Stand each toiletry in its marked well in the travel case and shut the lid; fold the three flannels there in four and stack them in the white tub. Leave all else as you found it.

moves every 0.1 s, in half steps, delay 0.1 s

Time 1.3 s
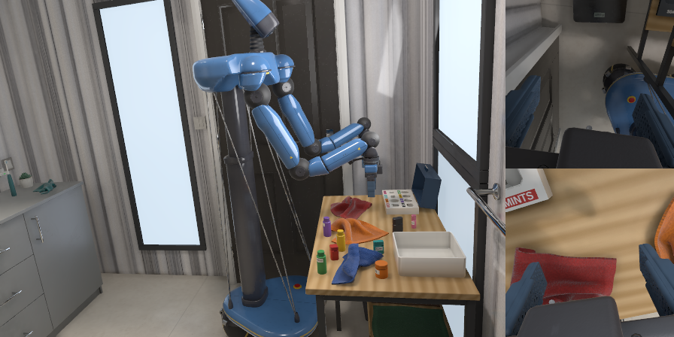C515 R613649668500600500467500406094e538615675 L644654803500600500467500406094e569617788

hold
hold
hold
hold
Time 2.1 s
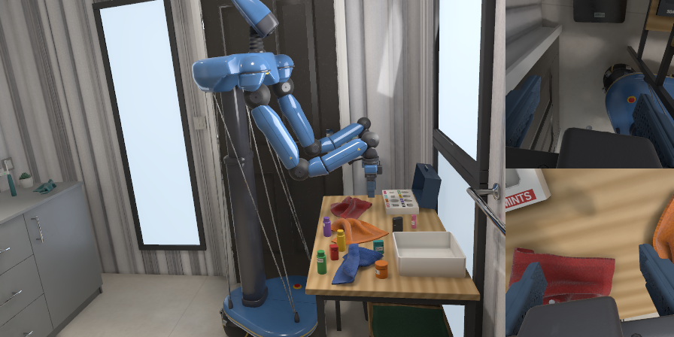C515 R613649668500600500467500406094e538615675 L644654803500600500467500406094e569617787

R501528502e500530500 L501530502e500530500
R500542500e500542500 L500542500e500542500
R500550500e498544501 L500548500e498544501
R500550500e498542501 L500548500e497542499
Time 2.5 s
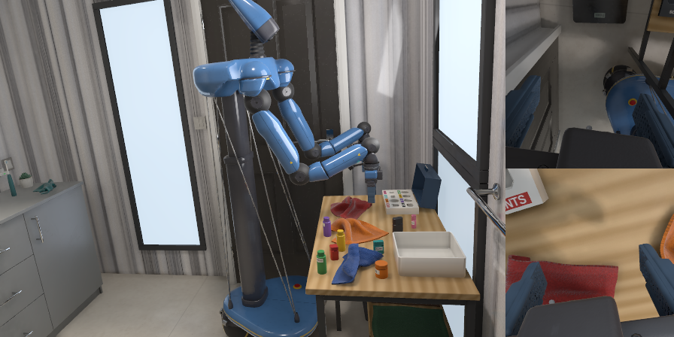C515 R613657669500600500467500406094e538621675 L644662804500600500467500406094e569622787

R500542500e498540501 L500542500e500540500
R498534501e500540500 L498536501e500540500
R498524501e504538499 L498526501e503538501
R500510500
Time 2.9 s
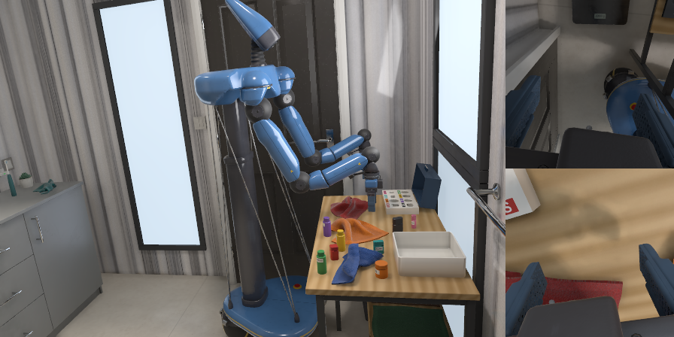C515 R613666669500600500467500406094e537630675 L644671804500600500467500406094e569632787

hold
hold
hold
hold
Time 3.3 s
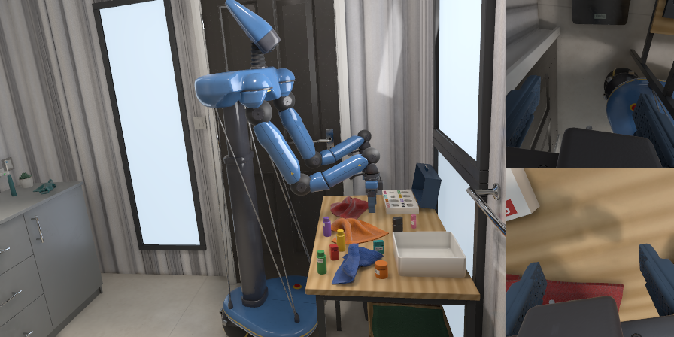C515 R613666669500600500467500406094e538632675 L644672804500600500467500406094e569634787

R501498491499506498496
R505494479497512497492
R508486465493520494500
R509482456492528490494
